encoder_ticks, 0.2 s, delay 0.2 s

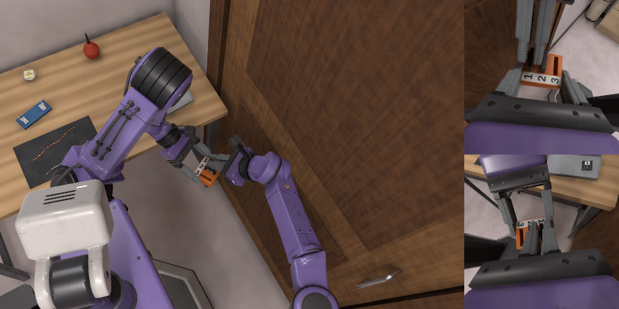R joints 87 -4 78 71 120 58 -82, 392 245 932, -38 64 -67, 87 50 -1, 11. L joints 136 6 -31 137 115 -82 26, 362 253 905, 39 -69 -61, -87 -50 0, 68. Torso joints 748. Camera 139 -111 2002, 26 30 -92, 86 -50 8
3039,2001,2932,2852,3415,2704,1119,11,3595,2117,1699,3602,3362,1115,2348,68,748

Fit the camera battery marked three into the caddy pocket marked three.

3040,2001,2933,2852,3415,2705,1120,0,3595,2117,1698,3602,3362,1115,2348,58,748
